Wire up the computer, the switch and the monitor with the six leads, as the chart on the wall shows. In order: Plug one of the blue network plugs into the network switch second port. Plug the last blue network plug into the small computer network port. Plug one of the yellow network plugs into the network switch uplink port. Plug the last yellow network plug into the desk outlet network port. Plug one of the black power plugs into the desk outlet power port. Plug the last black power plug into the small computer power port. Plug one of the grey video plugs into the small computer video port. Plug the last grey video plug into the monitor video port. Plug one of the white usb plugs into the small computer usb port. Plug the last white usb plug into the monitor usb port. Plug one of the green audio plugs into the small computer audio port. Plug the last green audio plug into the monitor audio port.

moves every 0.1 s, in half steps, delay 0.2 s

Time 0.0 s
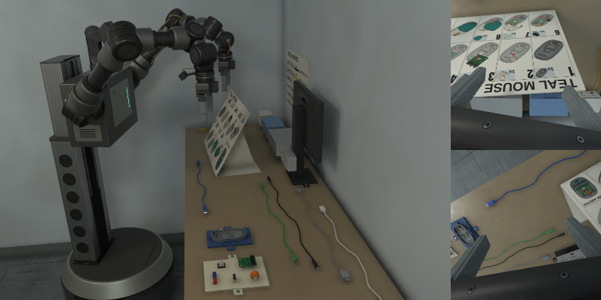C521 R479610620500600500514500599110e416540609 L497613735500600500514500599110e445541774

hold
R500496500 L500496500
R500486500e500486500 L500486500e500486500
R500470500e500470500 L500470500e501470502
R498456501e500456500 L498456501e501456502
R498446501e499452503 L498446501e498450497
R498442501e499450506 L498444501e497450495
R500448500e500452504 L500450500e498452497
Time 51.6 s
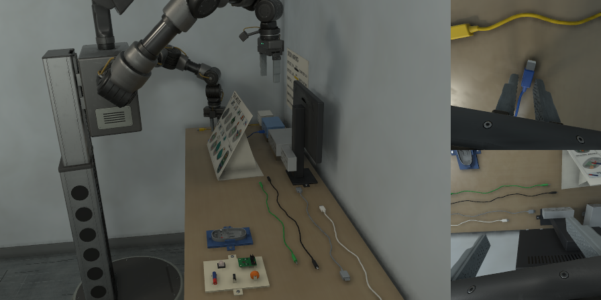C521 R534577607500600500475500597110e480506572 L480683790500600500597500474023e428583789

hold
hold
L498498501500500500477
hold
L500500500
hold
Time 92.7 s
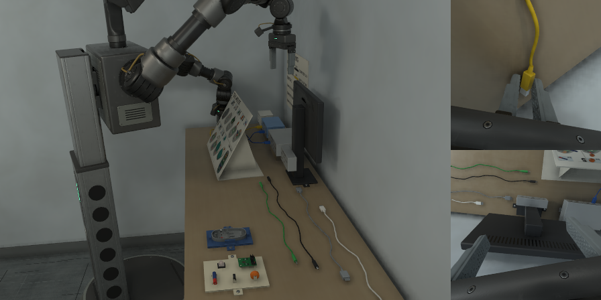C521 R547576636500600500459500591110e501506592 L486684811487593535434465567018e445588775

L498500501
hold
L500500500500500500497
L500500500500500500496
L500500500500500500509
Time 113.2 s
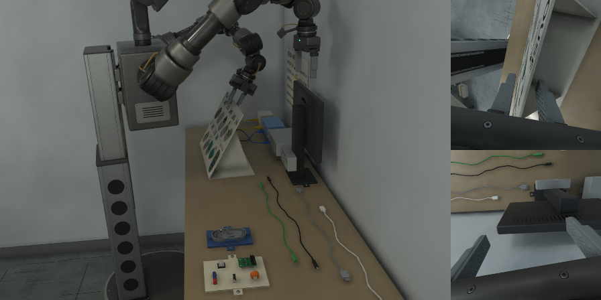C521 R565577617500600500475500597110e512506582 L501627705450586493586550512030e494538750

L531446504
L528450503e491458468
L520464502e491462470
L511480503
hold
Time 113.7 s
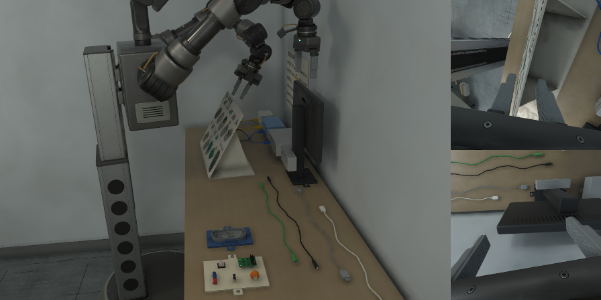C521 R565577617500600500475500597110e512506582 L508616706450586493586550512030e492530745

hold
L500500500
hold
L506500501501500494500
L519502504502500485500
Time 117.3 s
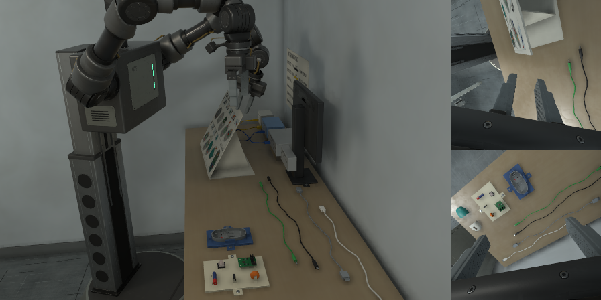C521 R506577542500600500528500596110e442506539 L511615646469594513587533463027e507526692

hold
hold
L511520495497492492500 B500500500
L521546489495484484496
L537576484491476475500
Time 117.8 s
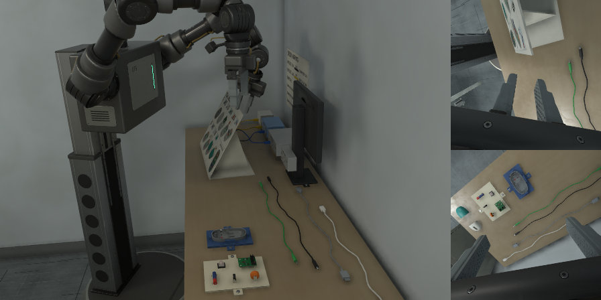C521 R506577543500600500528500596110e442506539 L510614646469594513587533463027e507526692

L552596481491470468500
L560610483491468463500
L560614486494466464500e525568494
L554610492495466465500e519566486
L545604496499468468497
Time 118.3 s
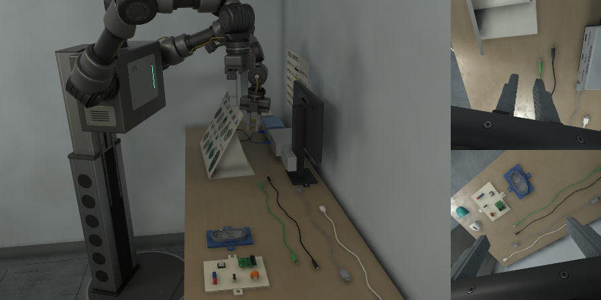C521 R506577543500600500528500596110e442506539 L522636642492600502598509483023e513538695

L533596500499472472500
L524586501500474474500
L515570502501476478500
L509552504502482485500
L504530502502490492500
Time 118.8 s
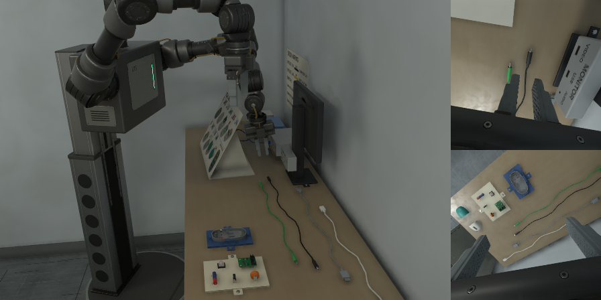C521 R506577542500600500528500596110e442506539 L531661641515599502598485508020e517555690

L503512501
L500502500499500498500
hold
hold
L500498500
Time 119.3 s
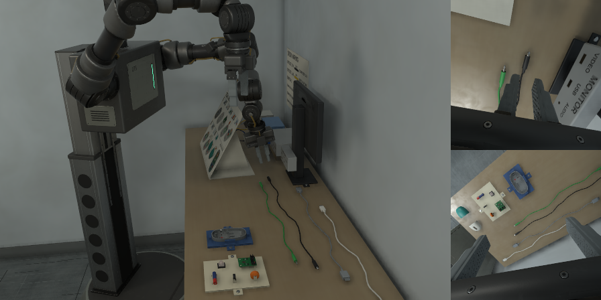C521 R506577542500600500528500596110e442506539 L531666641520598503597479515020e517561687

hold
hold
L500498500
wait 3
L506522501500498500500
L511544503500494500500e504546502
L512564504500494500500e503564498
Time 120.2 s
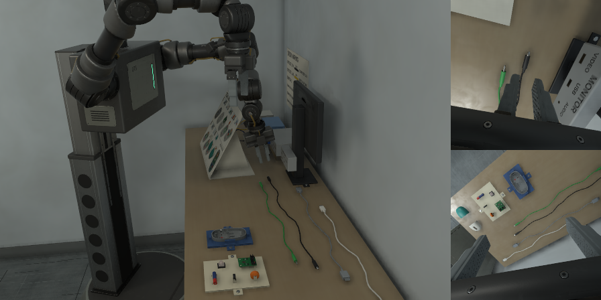C521 R506577542500600500528500596110e442506539 L532666641521598503597479515020e517561688

Re501498502 L514568503500494500500e501564497
L514564503e499562498
L511554503e498560501
L508540502e498544508
L504526502
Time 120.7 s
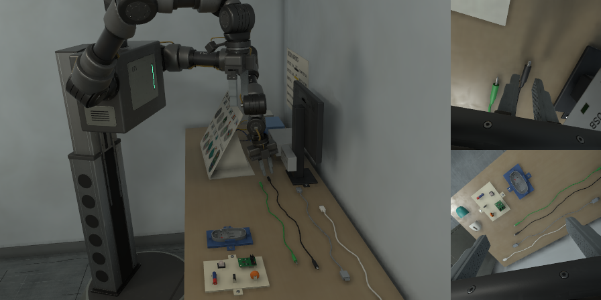C521 R506577543500600500528500596110e442506540 L535681641520598504596480519020e517574687

L504512502
hold
hold
hold
L500500500500500500480
hold
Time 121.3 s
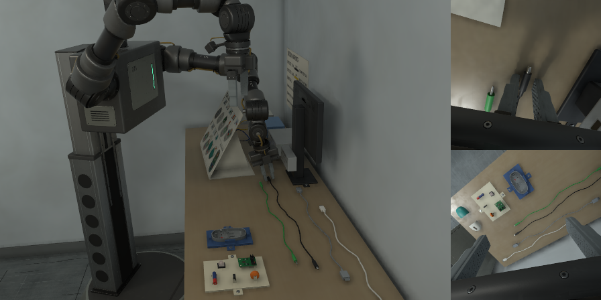C521 R506577542500600500528500596110e442506539 L536686642520598504596479518020e517581688

hold
hold
hold
hold
hold
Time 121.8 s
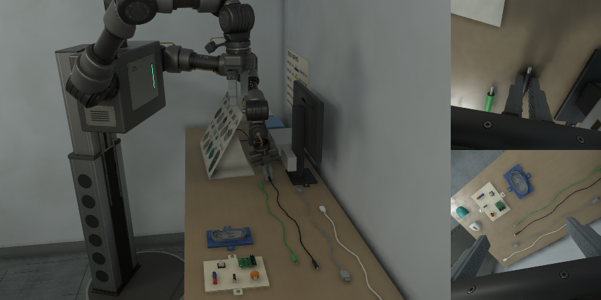C521 R506577542500600500528500596110e442506539 L536686642520598504596479518010e517581688

hold
L498478501
L498458501
L502448506499502506500
L504452514499504510500
L507458526496506517500
L509462541497508521500
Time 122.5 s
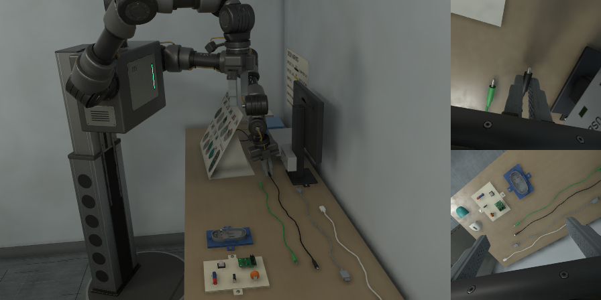C521 R506577542500600500528500596110e442506539 L536680642519598504596480518010e518576690

L509466563497508521500e507466567
L506466581497508518500
L500468594499508513500
L496472602498506508500
L494474608500506504500
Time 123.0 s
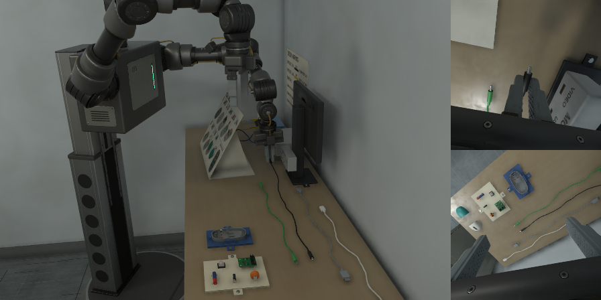C521 R506577542500600500528500596110e442506539 L538670654504600501599495512010e520568704

L492476614e482472603
L491478624501506502500e475472606
L488480631501508502500e465474617
L487484636501510502500e456490622
L485486637500512500500e445502627
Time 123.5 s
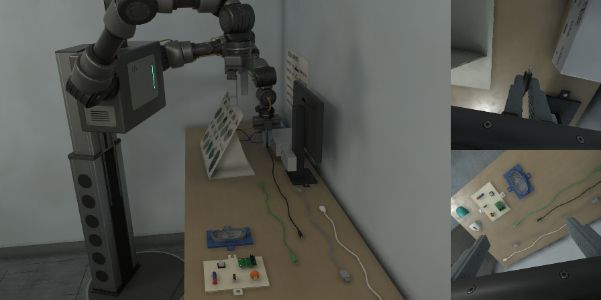C521 R506577542500600500528500596110e442506539 L537664682501600500600499507010e517562730

L484490640500516500500e438508622
L483492638500520500500
L482492637501528502500e429514601
L479496636501534502500
L478498637502542499500
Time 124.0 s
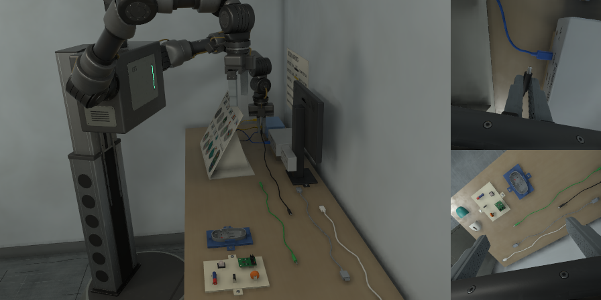C521 R506576543500600500528500596110e442506540 L534660716500600500600500495010e503561760

L478500637502550499500
L476500638502560499500
L474502635500566500500
L472506629500572500500
L472508621502574499500
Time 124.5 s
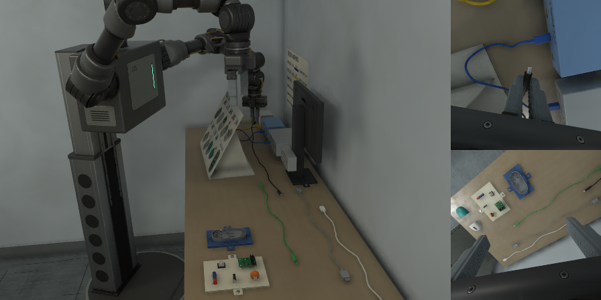C521 R506577543500600500528500596110e442506539 L530660747500600500593500462010e484565782

L475512615502576499500
L478516611502576499500
L487520600502570499500
L497524589502562499500
L512526564502548499500
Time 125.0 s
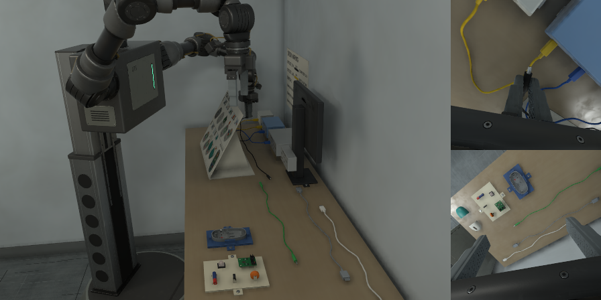C521 R506577543500600500528500596110e442506539 L523662781500600499548499412010e468570792

Re500500500 L523528544502534499500e525512487
L528530525503522498500
L525534517502516499500
L527536509501510497500
L523536507
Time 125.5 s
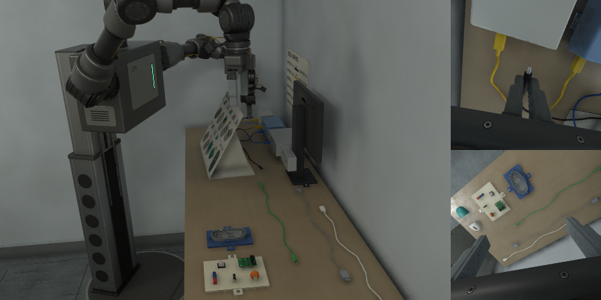C521 R506576543500600500528500596110e442506539 L526668796500600500514500401010e471573790

L515526502
hold
hold
hold
hold
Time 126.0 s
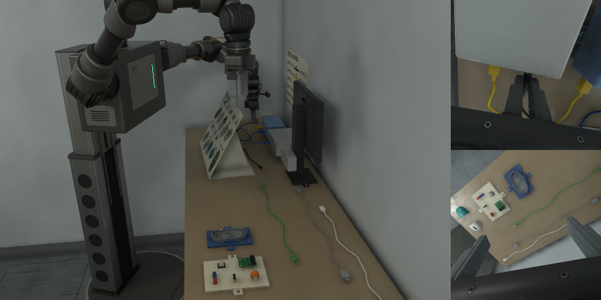C521 R506577543500600500528500596110e442506539 L531676797501600500508500400010e478575786

L502498499
L504498500
L507498500
L510500501
L510500501
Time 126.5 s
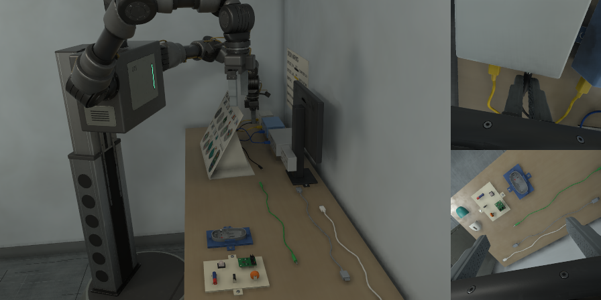C521 R506577543500600500528500596110e442506539 L531676797502600500508500400010e478575786

L512500500
L512498500
L514498500
L515498502
L517498501
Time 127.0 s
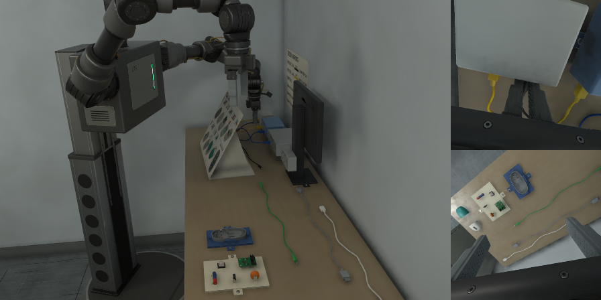C521 R506577543500600500528500596110e442506539 L533676798501600500508500400010e480576784

L520498502
L523498502
L525498503
L530500502
L532500501
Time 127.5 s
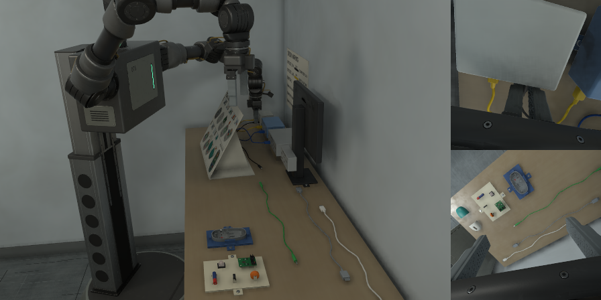C521 R505576543500600500528500596110e442506539 L534676798499600500508500400010e483576782

L530500502
L533500503
L504504502500500500500
hold
hold
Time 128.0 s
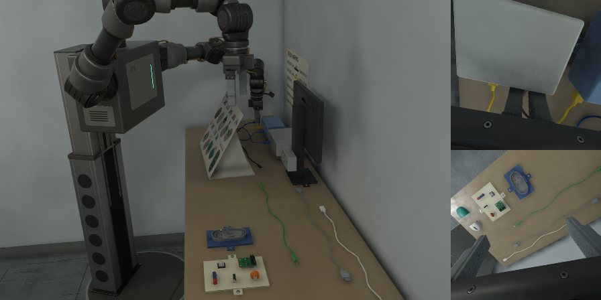C521 R505576542500600500528500596110e442506539 L535676798498600500508500400010e486577780

hold
R502500503 L506504501
hold
L503502501500500500500
hold
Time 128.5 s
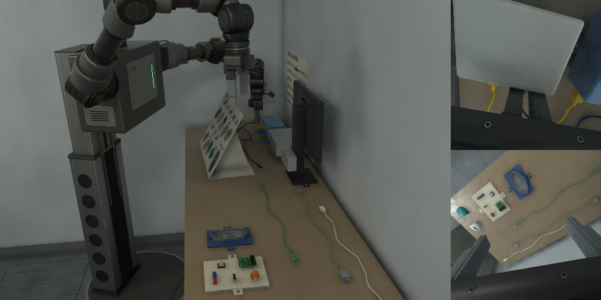C521 R505576542500600500528500596110e442506539 L535676798498600500508500400010e486577780

hold
hold
L500500500
hold
hold
hold
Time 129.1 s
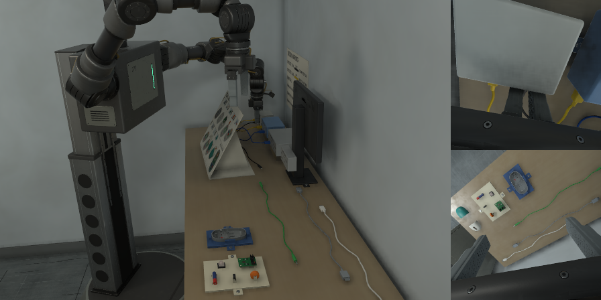C521 R506577543500600500528500596110e442506540 L535676798498600500508500400010e485577781

hold
L500500500500500500511
hold
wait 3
L500500500
L500492500
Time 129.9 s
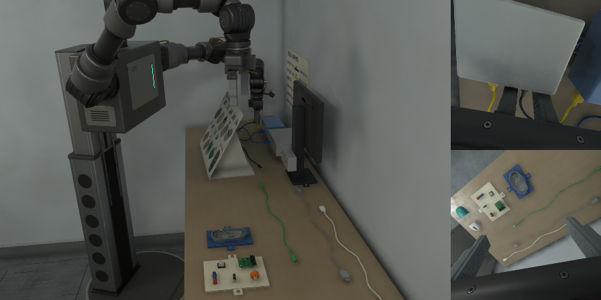C521 R506577543500600500528500596110e442506540 L535676798498600500508500400021e485576781

L503478501
L502466496500498500500
L501464487500494500500
L496472474501490497500
L494482461501484497500
L493494443501478497500
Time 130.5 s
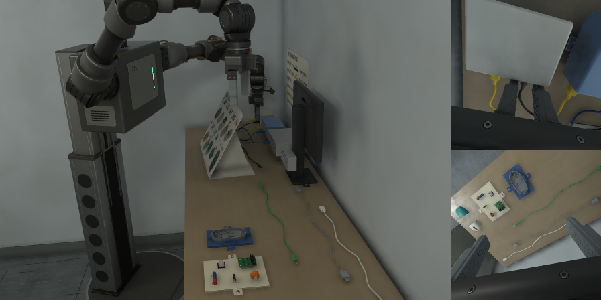C521 R506577543500600500528500596110e442506540 L536671797498600500510500400021e484574782

L493504424501470497500
L491506407500464496500
L492504397501460494500
L494498386501454494500
L499494378501450494500
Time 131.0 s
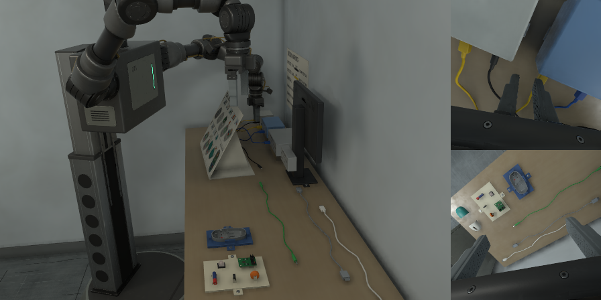C521 R506577543500600500528500596110e442506540 L534669784501600500527500404021e478573786

L501494374502448496500e543496471
L503496370504446495500e559494455
L505498365504444495500e571498441
L505498365504444495500e579504427
L505498362503442498500e583504414
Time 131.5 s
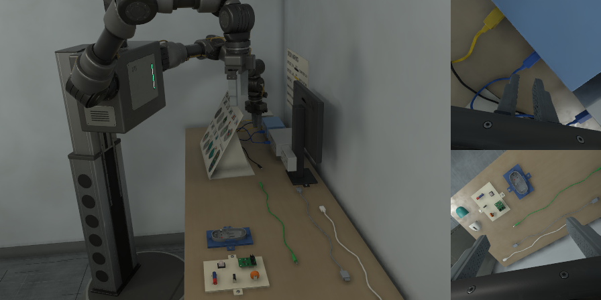C521 R506577543500600500528500596110e442506540 L533669752505600505567500426021e486573780

L504496360503442498500e585496399
Re500502500 L504496363504442500500e585490383
L505494362506442498500e582476368
L501496370506446498500e568482367
L497496379504450500500e552478373
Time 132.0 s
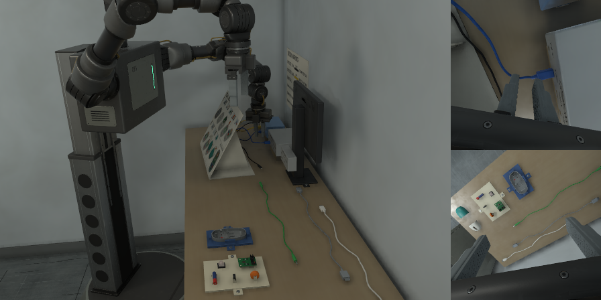C521 R506576543500600500528500596110e442506540 L533668717504599511594500466021e506572757

L496498392504456500500e540484383
L496498403504460500500e528486388
L493498410506464501500e521492399
L492498415506466501500e515492403
L491498423506472501500e509490409
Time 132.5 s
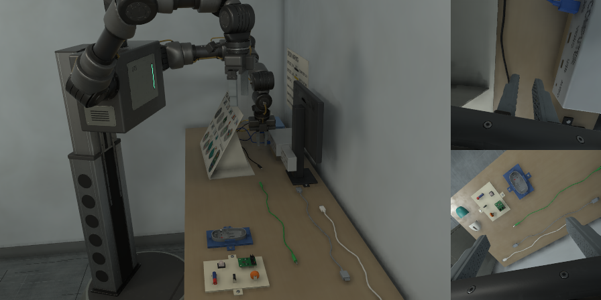C521 R506577543500600500528500596110e442506539 L533667688499599517600500507021e518568726

L492500439506476501500e504492424
L495498458503484501500
L496498479
hold
hold
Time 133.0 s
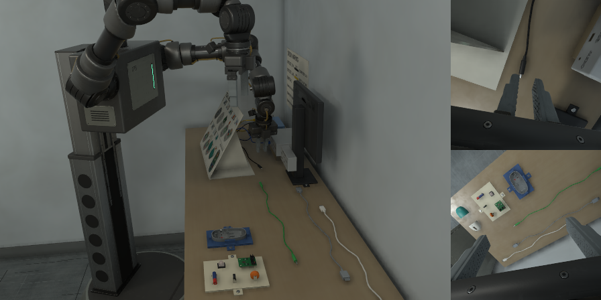C521 R506577542500600500528500596110e442506539 L531667671494598520596500530021e520566706

hold
L499520506500498500500
L496542509500496500500
L494560513
L495564515498496501500
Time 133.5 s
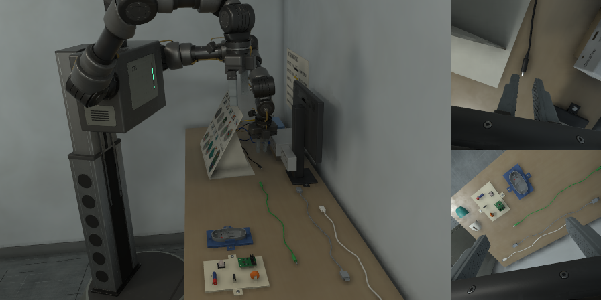C521 R506577543500600500528500596110e442506539 L530667670494598520595500530021e520567705

L495562515
L496554512
L495538508
L496526505
hold
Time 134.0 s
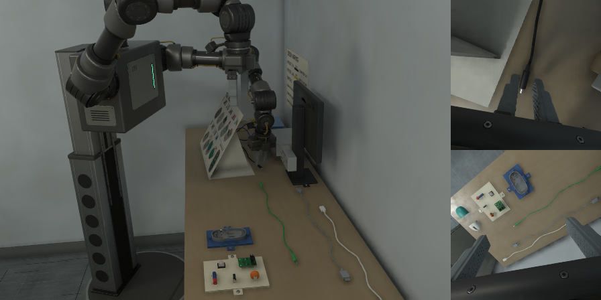C521 R506577543500600500528500596110e442506539 L529683674493598519594501533021e520578706

hold
L500500500
L500500500500500500480
hold
hold
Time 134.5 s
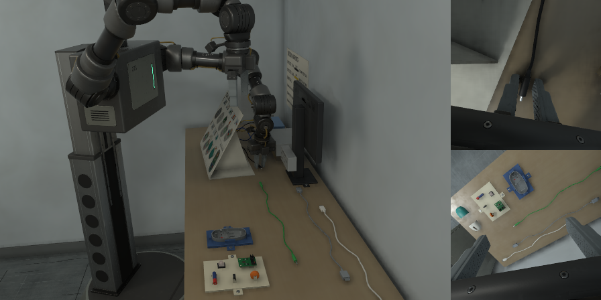C521 R506577543500600500528500596110e442506539 L529686675493598519594500533021e519580706

hold
hold
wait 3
L500482500e501480502
L501464502500498500500
L502454506500494500500
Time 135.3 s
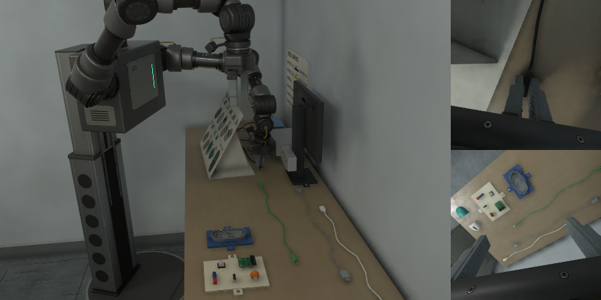C521 R506577543500600500528500596110e442506539 L529686675493598519594500533010e519580706

L502458515500488500500
L506462529500478500500
L511466543500466500500
L513468562500452500500
L516472578500440500500
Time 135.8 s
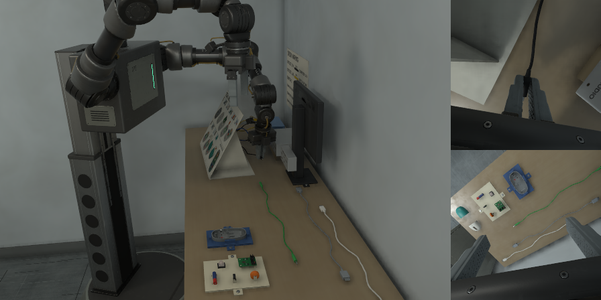C521 R506577543500600500528500596110e442506539 L529677677492598519592500540010e520573711

L511478592500432500500e484488595
L503486602500430500500e475494603
L500496609500430500500e470500606
L501504606500432500500
L500502602500434500500
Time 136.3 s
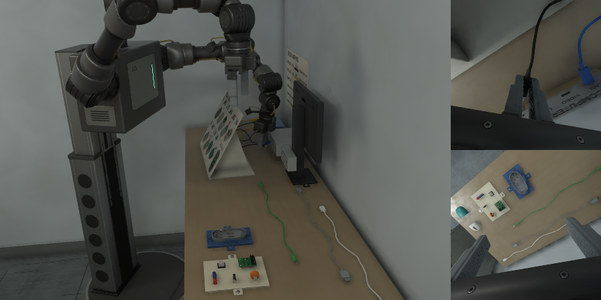C521 R506577543500600500528500596110e442506539 L533671700483598511555500584010e516570732

L499496595500440500500
L497496585500446500500
L499502569500456500500
L503512550502468499500
L510520531502480499500
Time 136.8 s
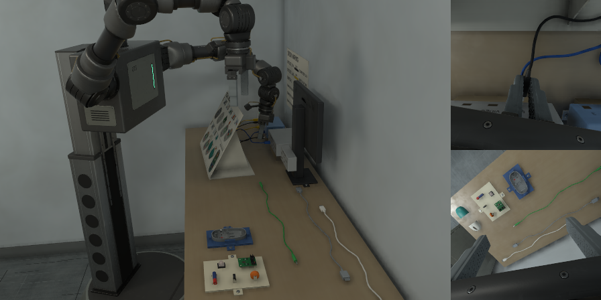C521 R506577543500600500528500596110e442506539 L533671722480598502510500600010e507572755

L515528516
L517528508500496500500
L511518503
hold
L500500500
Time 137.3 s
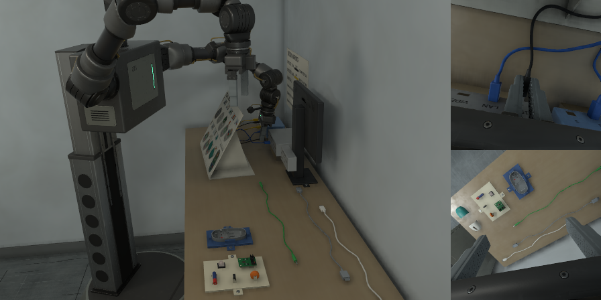C521 R506577543500600500528500596110e442506539 L536676730480598499492500600010e505576758

hold
hold
hold
L503500501
L506500501
L508500502
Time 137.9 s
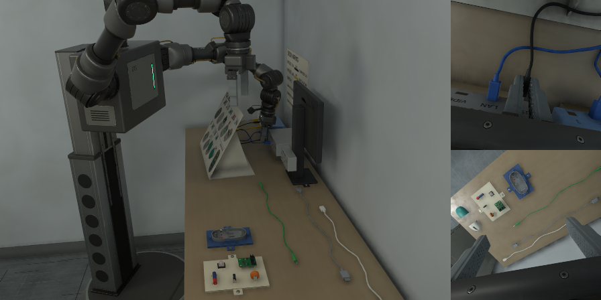C521 R506577543500600500528500596110e442506539 L536677730480598499492500600010e505576758

L510500501
L512500500
L514500503
L515500502
L518500503
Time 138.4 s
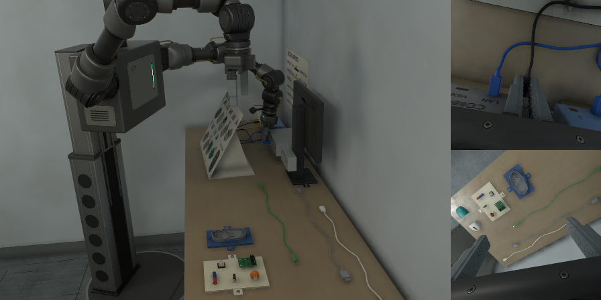C521 R506577543500600500528500596110e442506539 L538677730480598499492500600010e506577756

R503500501 L521500503e505494490
L523500502e505492490
L525500503
L527500502
R506502501 L531500504
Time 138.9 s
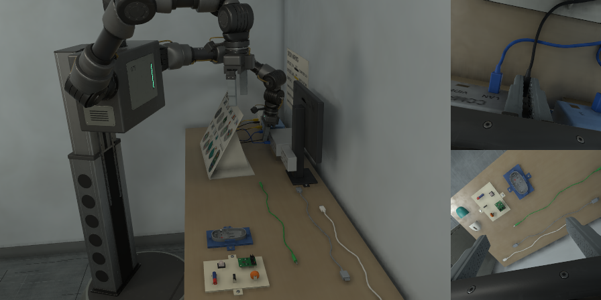C521 R505576543500600500528500596110e442506539 L539677730479598499492500600010e508576753

L506502501500500500500
hold
L503502501500500500500
L504502500
hold
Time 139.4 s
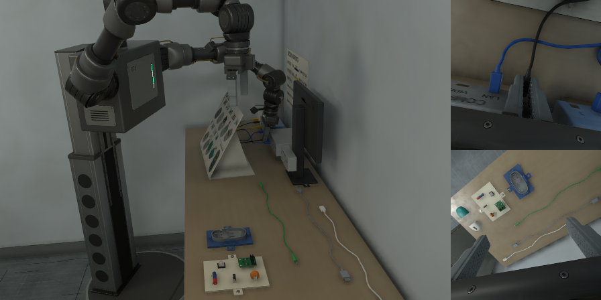C521 R506577543500600500528500596110e442506539 L539677730480598499492500600010e507576754

hold
L506500501499500498500
R504500502 L502500503
hold
hold
